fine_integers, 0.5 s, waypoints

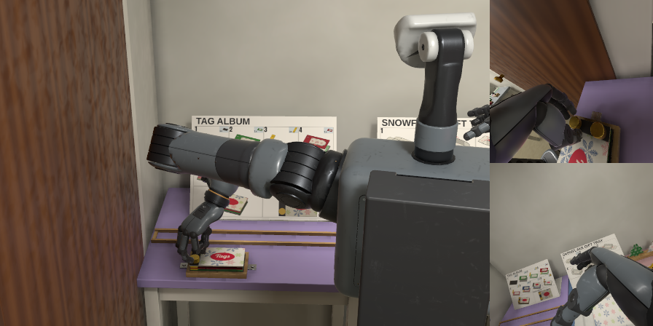R 490 -93 1213, 12 85 -50, 99 -15 -1, 96, tips 17 -13 122, 29 106 123, 6 107 125, -18 107 121. L 391 533 856, 1 0 -100, 83 -55 1, 29, tips 17 -24 123, 26 -69 124, 6 -70 125, -13 -41 62. Base. Camera -1015 39 1787, 88 23 -42, 25 -97 -1
48957,-9252,121264,-17232,-14786,-9829,9600,1684,-1270,12194,2906,10597,12349,560,10701,12461,-1797,10680,12108,39112,53349,85648,27652,14882,143,2888,1699,-2429,12342,2557,-6941,12446,560,-6993,12483,-1329,-4118,6179,0,0,0

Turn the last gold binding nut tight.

48950,-9240,121267,-17221,-14785,-9830,9600,1682,-1267,12195,2905,10593,12351,560,10697,12462,-1797,10676,12109,38875,53583,85433,16656,26640,362,2952,1702,-2390,12344,2554,-7012,12445,560,-6944,12481,-1334,-4038,6566,3,3,0
